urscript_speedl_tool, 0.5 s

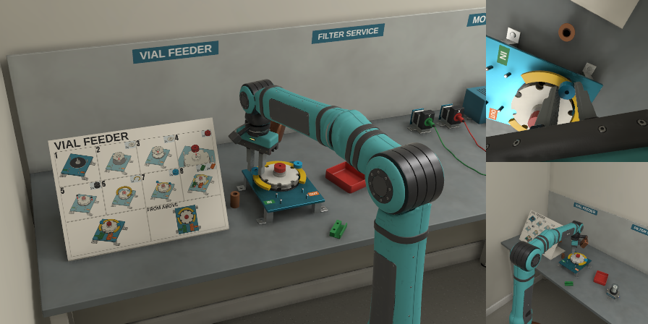R 55 919 1442, 0 100 0, -83 0 56, 25. Camera 1012, 1 53 85, 100 -2 0

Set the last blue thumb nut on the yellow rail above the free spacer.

speedl(in_tool([0.001, 0.000, 0.000, 0.01, 0.00, 1.88]), a=5)
rq_move(219)
